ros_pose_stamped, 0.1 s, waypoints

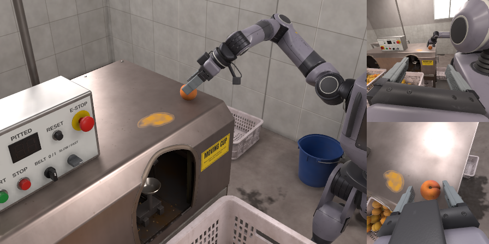R 349 -607 1176, 42 -55 -72, -87 -48 -14, 74. L 261 108 1331, 15 -99 -7, -96 -13 -26, 94. Camera 1236 144 1790, -63 -55 -55, -66 75 0
right_pose: {position: {x: 0.3492, y: -0.6066, z: 1.1761}, orientation: {x: 0.786, y: -0.492, z: 0.350, w: 0.132}}
right_gripper: {position: 0.0740}
left_pose: {position: {x: 0.2606, y: 0.1084, z: 1.3312}, orientation: {x: 0.487, y: -0.546, z: 0.573, w: 0.370}}
left_gripper: {position: 0.0940}

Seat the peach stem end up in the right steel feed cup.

right_pose: {position: {x: 0.3522, y: -0.6117, z: 1.1659}, orientation: {x: 0.775, y: -0.498, z: 0.366, w: 0.133}}
